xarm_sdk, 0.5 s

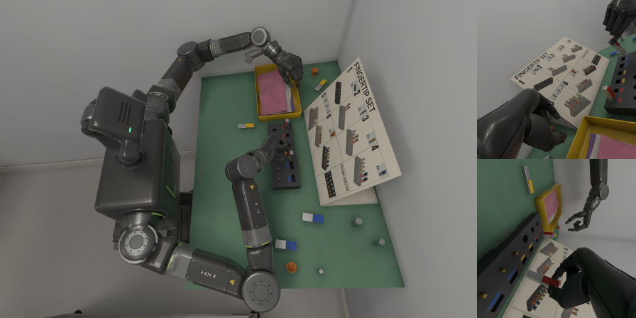R 493 35 136, 77 -6 -64, 12 99 6, 2, tips 15 35 124, 16 58 125, 6 45 62, -10 43 56, -22 42 51. L 576 341 124, 29 -33 -90, -59 68 -44, 11, tips 15 -28 125, 15 -65 126, 6 -43 74, -10 -40 66, -22 -39 59. Base. Camera 394 -324 846, -9 46 -89, 99 -9 -14
right.set_servo_cartesian([493.2, 35.4, 135.7, 175.1, 50.0, 169.1])
right.set_gripper_position(18)
right.move_thumb(15.1, 34.6, 123.8)
right.move_index(16.1, 57.9, 124.9)
right.move_middle(6.5, 45.4, 62.3)
right.move_ring(-10.0, 43.2, 56.2)
right.move_little(-21.6, 41.5, 50.7)
left.set_servo_cartesian([576.4, 341.2, 123.7, -154.0, 0.1, -139.0])
left.set_gripper_position(97)
left.move_thumb(14.5, -28.2, 124.9)
left.move_index(14.9, -65.2, 125.7)
left.move_middle(6.4, -42.9, 73.7)
left.move_ring(-9.9, -40.1, 65.9)
left.move_little(-21.6, -38.8, 59.3)
base.move(0.0, 0.0, 0.0)

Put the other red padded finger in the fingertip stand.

right.set_servo_cartesian([505.8, 113.5, 128.0, 175.2, 61.8, 170.5])
right.set_gripper_position(0)
right.move_thumb(17.7, 52.1, 117.5)
right.move_index(19.0, 40.8, 118.2)
right.move_middle(6.5, 45.4, 62.2)
right.move_ring(-10.2, 43.4, 56.2)
right.move_little(-21.2, 41.6, 50.6)
left.set_servo_cartesian([576.4, 341.3, 123.3, -154.0, 0.0, -139.1])
left.set_gripper_position(100)
left.move_thumb(14.7, -27.5, 124.6)
left.move_index(14.7, -65.7, 125.7)
left.move_middle(6.3, -43.1, 73.5)
left.move_ring(-9.9, -40.1, 66.0)
left.move_little(-21.1, -38.9, 59.0)
